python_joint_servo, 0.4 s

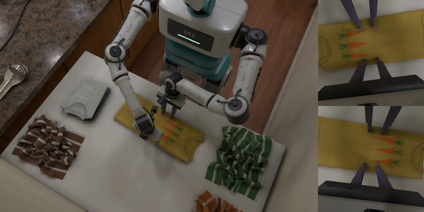R joints 85 1 -106 59 -77 79 -121, 485 8 821, -17 1 -98, 6 100 0, 40. L joints 89 14 -111 117 -112 74 104, 345 17 822, 17 -1 -99, -6 -100 0, 40. Torso joints 367. Base. Camera 877 272 2121, -38 -22 -90, -49 87 0
right.servo_j([1.481, 0.021, -1.845, 1.024, -1.347, 1.375, -2.108])
right.gripper.move(0.040)
left.servo_j([1.545, 0.247, -1.945, 2.043, -1.951, 1.284, 1.823])
left.gripper.move(0.040)
torso.move(0.367)
base.move(0.000, 0.000, 0.000)

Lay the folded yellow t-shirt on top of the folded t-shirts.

right.servo_j([1.471, 0.018, -1.849, 1.018, -1.351, 1.368, -2.111])
left.servo_j([1.534, 0.245, -1.952, 2.032, -1.962, 1.277, 1.820])
